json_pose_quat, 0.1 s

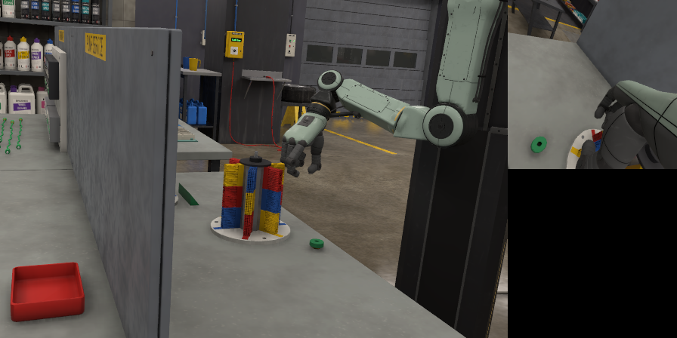R 156 -333 185, 0 0 -100, 99 -11 0, 28, tips 22 23 128, 22 89 130, 8 52 89, -13 49 80. Base. Camera 1351 322 510, -81 -55 -23, -57 82 7
{"arm": {"position": [0.156, -0.333, 0.185], "rotation": [0.003, 0.745, 0.667, 0.000], "gripper": 0.028, "thumb": [0.022, 0.023, 0.128], "index": [0.022, 0.089, 0.130], "middle": [0.008, 0.052, 0.089], "ring": [-0.013, 0.049, 0.080]}, "base": [0.000, 0.000, 0.000]}

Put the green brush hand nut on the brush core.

{"arm": {"position": [0.153, -0.303, 0.147], "rotation": [0.001, 0.721, 0.693, -0.001], "gripper": 0.029, "thumb": [0.022, 0.024, 0.129], "middle": [0.008, 0.053, 0.089], "ring": [-0.013, 0.049, 0.079]}}
